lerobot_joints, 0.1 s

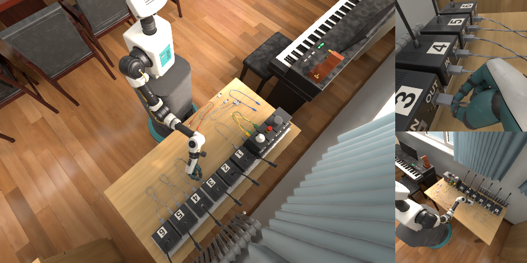R joints 21 5 77 -45 -67 124, 580 -391 48, 69 -15 -71, -20 -98 0, 0, tips 15 36 123, 17 55 124, 7 44 72, -10 40 64, -21 39 58. Torso joints 325. Base. Camera 650 -501 1199, -20 28 -94, 81 58 0
{"j1.pos": 21.4, "j2.pos": 4.6, "j3.pos": 77.0, "j4.pos": -44.8, "j5.pos": -67.3, "j6.pos": 124.5, "grip.pos": 0, "thumb_x.pos": 15.0, "thumb_y.pos": 36.5, "thumb_z.pos": 123.4, "index_x.pos": 16.6, "index_y.pos": 55.1, "index_z.pos": 124.4, "middle_x.pos": 6.5, "middle_y.pos": 43.6, "middle_z.pos": 71.6, "ring_x.pos": -9.8, "ring_y.pos": 40.4, "ring_z.pos": 63.6, "little_x.pos": -21.0, "little_y.pos": 39.5, "little_z.pos": 57.7, "t1.pos": 325.1, "forward.pos": 0.0, "left.pos": 0.0, "turn_left.pos": 0.0}

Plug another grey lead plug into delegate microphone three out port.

{"j1.pos": 25.1, "j2.pos": 3.3, "j3.pos": 71.6, "j4.pos": -48.1, "j5.pos": -69.8, "j6.pos": 128.9, "grip.pos": 0, "thumb_x.pos": 15.5, "thumb_y.pos": 41.0, "thumb_z.pos": 122.4, "index_x.pos": 17.4, "index_y.pos": 49.0, "index_z.pos": 123.2, "middle_x.pos": 6.5, "middle_y.pos": 43.6, "middle_z.pos": 68.6, "ring_x.pos": -9.8, "ring_y.pos": 40.4, "ring_z.pos": 60.5, "little_x.pos": -20.5, "little_y.pos": 39.5, "little_z.pos": 56.1, "t1.pos": 325.1, "forward.pos": 0.1, "left.pos": 0.0, "turn_left.pos": 0.0}
